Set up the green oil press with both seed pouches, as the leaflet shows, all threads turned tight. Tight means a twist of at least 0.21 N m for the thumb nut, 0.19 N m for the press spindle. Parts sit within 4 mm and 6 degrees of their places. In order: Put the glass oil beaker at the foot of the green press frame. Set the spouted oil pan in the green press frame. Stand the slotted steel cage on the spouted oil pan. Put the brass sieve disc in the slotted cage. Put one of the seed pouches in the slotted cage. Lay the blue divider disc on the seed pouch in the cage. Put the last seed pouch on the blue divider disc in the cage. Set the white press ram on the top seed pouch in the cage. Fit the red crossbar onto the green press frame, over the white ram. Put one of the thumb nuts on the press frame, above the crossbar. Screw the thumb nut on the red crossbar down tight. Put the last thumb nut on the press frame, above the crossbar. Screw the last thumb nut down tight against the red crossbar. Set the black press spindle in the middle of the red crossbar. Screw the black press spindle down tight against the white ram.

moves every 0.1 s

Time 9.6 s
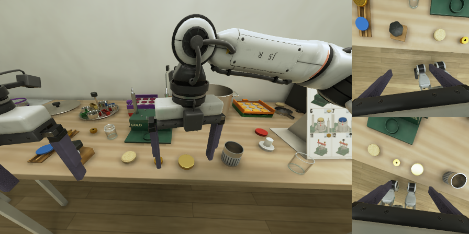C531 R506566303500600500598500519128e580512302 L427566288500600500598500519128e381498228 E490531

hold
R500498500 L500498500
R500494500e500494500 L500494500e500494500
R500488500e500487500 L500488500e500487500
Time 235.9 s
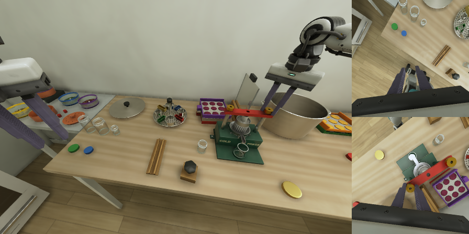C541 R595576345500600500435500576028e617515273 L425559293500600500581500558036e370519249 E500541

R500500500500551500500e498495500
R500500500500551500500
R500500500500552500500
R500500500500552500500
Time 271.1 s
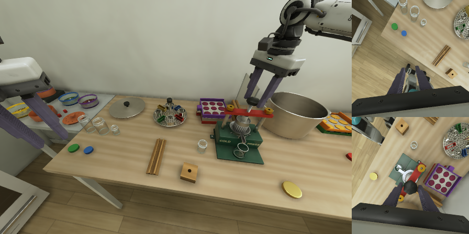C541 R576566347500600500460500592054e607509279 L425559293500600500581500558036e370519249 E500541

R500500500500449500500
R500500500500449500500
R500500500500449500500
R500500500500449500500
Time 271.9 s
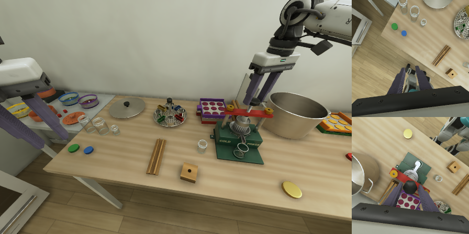C541 R576566347500600500408500461054e608512280 L425559293500600500581500558036e370519249 E500541

R500500500500449500500
R500500500500449500500
R500500500500450500500
R500501500500450500500e499501502
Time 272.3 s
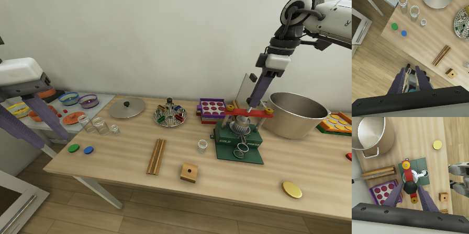C541 R576566347500600500461500408054e608515281 L425559293500600500581500558036e370519249 E500541

R500500500500449500500
R500499500500449500500
R500500500500449499500
R500501500500449500500
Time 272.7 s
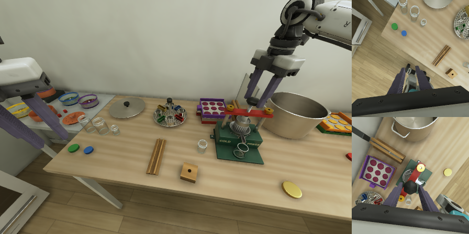C541 R576566347500600500537500407054e608516281 L425559293500600500581500558036e370519249 E500541

R500500500500450500500
R500500500500450500500e500500500
R500500500500461500500
R500500500500481500500
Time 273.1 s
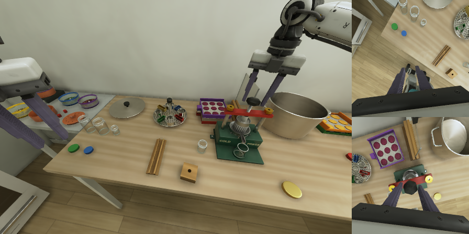C541 R576566347500600500586500448054e608516281 L425559293500600500581500558036e370519249 E500541

hold
hold
R500500500500501500485
hold
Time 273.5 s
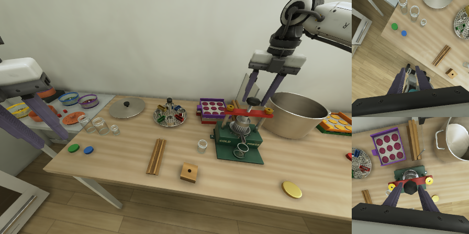C541 R576566347500600500590500456054e609517281 L425559293500600500581500558036e370519249 E500541

hold
hold
hold
hold
R500500500500511500495
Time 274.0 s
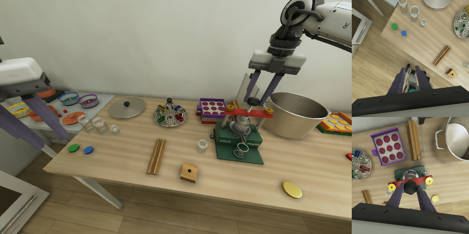C541 R576566347500600500590500456044e609517281 L425559293500600500581500558036e370519249 E500541

R500500500500532500500
R500500500500546500500
R500500500500550500500
R500500500500551500500
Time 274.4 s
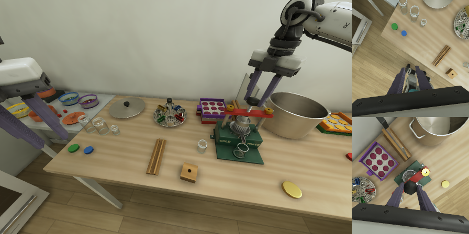C541 R576566347500600500549500413044e609516281 L425559293500600500581500558036e370519249 E500541

R500500500500551500500e499495499
R500500500500551500500
R500500500500551500500
R500500500500551500500
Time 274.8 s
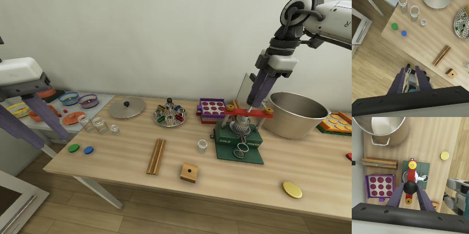C541 R576566347500600500474500404044e608515281 L425559293500600500581500558036e370519249 E500541

R499500500500551500500e498494500
R500500500500551500500
R500500500500551500500
R500500501500551500500
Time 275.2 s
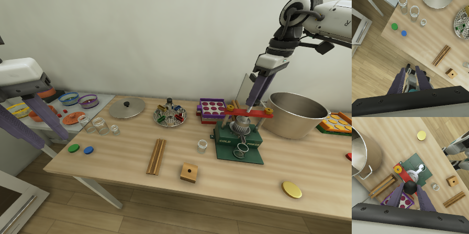C541 R576567347500600500413500450044e608513280 L425559293500600500581500558036e370519249 E500541

R500500501500551500500
R500500501500551500500
R500500501500551500500e498494498
R500500501500551500500
